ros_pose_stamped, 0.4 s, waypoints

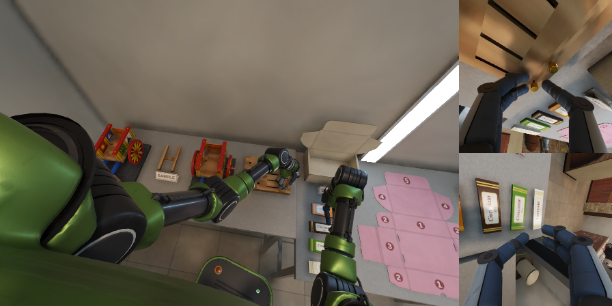R 443 -238 961, -57 -30 -76, -67 -36 65, 20, tips 0 -19 146, 12 18 146, -12 18 147. L 588 -44 862, -14 -18 -97, 72 -69 2, 19, tips 0 19 145, 12 -18 146, -12 -18 146. Base. Head 25 57. Camera 98 29 1786, 49 23 -84, 42 -91 0
right_pose: {position: {x: 0.4433, y: -0.2379, z: 0.9606}, orientation: {x: 0.806, y: -0.480, z: -0.179, w: 0.295}}
right_gripper: {position: 0.0204}
right_thumb: {thumb_x: 0.0000, thumb_y: -0.0193, thumb_z: 0.1458}
right_index: {index_x: 0.0115, index_y: 0.0179, index_z: 0.1465}
right_middle: {middle_x: -0.0115, middle_y: 0.0184, middle_z: 0.1467}
left_pose: {position: {x: 0.5882, y: -0.0445, z: 0.8621}, orientation: {x: 0.914, y: 0.389, z: -0.100, w: 0.054}}
left_gripper: {position: 0.0195}
left_thumb: {thumb_x: 0.0000, thumb_y: 0.0188, thumb_z: 0.1452}
left_index: {index_x: 0.0115, index_y: -0.0179, index_z: 0.1464}
left_middle: {middle_x: -0.0115, middle_y: -0.0178, middle_z: 0.1464}
base: {forward: 0.0000, left: 0.0000, turn_left: 0.000}
head: {pan: 0.434, tilt: 1.000}

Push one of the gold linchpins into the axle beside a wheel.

right_pose: {position: {x: 0.4435, y: -0.2379, z: 0.9604}, orientation: {x: 0.806, y: -0.480, z: -0.179, w: 0.295}}
right_gripper: {position: 0.0206}
right_thumb: {thumb_x: 0.0000, thumb_y: -0.0196, thumb_z: 0.1450}
right_index: {index_x: 0.0115, index_y: 0.0181, index_z: 0.1469}
right_middle: {middle_x: -0.0115, middle_y: 0.0183, middle_z: 0.1467}
left_pose: {position: {x: 0.5882, y: -0.0445, z: 0.8611}, orientation: {x: 0.914, y: 0.389, z: -0.100, w: 0.054}}
left_gripper: {position: 0.0104}
left_thumb: {thumb_x: 0.0000, thumb_y: 0.0148, thumb_z: 0.1452}
left_index: {index_x: 0.0115, index_y: -0.0126, index_z: 0.1464}
left_middle: {middle_x: -0.0115, middle_y: -0.0137, middle_z: 0.1463}
base: {forward: 0.0000, left: -0.0001, turn_left: 0.000}
